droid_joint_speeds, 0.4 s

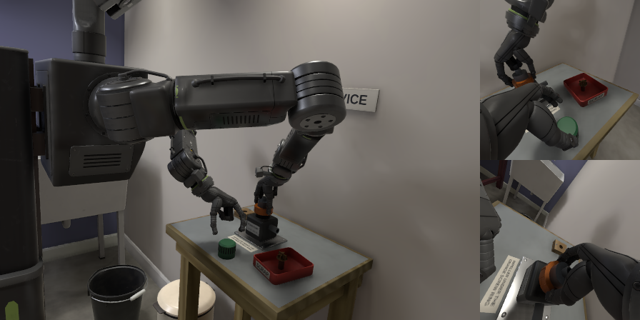R joints 106 42 -130 103 116 -25 -32, 497 -117 98, 1 -2 -100, 32 95 -2, 46, tips 11 10 104, 21 69 105, 5 68 105, -8 33 52, -18 33 47. L joints 79 9 -113 120 20 -65 131, 348 -150 74, -11 -49 -87, -98 22 0, 62, tips 13 -2 104, 19 -76 105, 5 -77 105, -8 -34 55, -18 -33 50. Torso joints 736. Camera -112 -748 421, 61 76 -21, 79 -61 9

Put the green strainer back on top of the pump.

[0.00, 0.07, 0.05, 0.27, -2.01, -0.19, 2.53, 0.62, -0.001, -0.006, 0.004, 0.000, 0.005, 0.002, 0.000, 0.005, 0.002, 0.000, 0.000, -0.004, -0.001, 0.003, -0.005, 0.00, -0.01, 0.00, 0.00, 0.00, -0.01, 0.00, 0.24, 0.000, 0.000, 0.000, 0.000, 0.000, 0.000, 0.000, 0.000, 0.000, 0.000, 0.000, 0.000, 0.000, 0.000, 0.000, -0.001]
